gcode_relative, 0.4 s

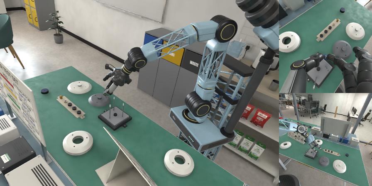R 643 -152 188, 47 -28 -83, -43 -90 6, 9, tips 0 -18 175, 30 94 176, 0 14 178, -30 95 176. Base. Camera 904 725 826, -39 -72 -57, -91 40 12

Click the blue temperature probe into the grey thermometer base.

G91 G1 X-54.2 Y47.3 Z5.2 A-0.3 B0.4 C-1.4 S0.0
